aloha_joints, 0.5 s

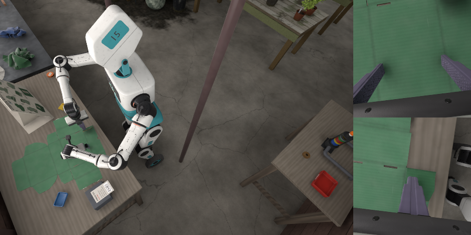R joints 84 22 -106 100 -99 74 -11, 408 -61 50, 0 -1 -100, -100 -2 0, 0. L joints 64 32 -83 81 85 -64 -45, 500 78 18, 0 -38 -93, -100 -1 0, 126. Torso joints 388. Base. Camera 279 771 1329, -34 -39 -85, -85 52 10
[1.117, 0.556, -1.443, 1.419, 1.479, -1.114, -0.777, 0.98, 1.464, 0.383, -1.842, 1.749, -1.726, 1.292, -0.193, 0.00, 0.388, 0.000, 0.000, 0.000]

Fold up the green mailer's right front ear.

[1.089, 0.548, -1.458, 1.407, 1.455, -1.077, -0.765, 0.99, 1.436, 0.304, -1.866, 1.656, -1.732, 1.253, -0.197, 0.00, 0.387, 0.000, 0.000, 0.000]
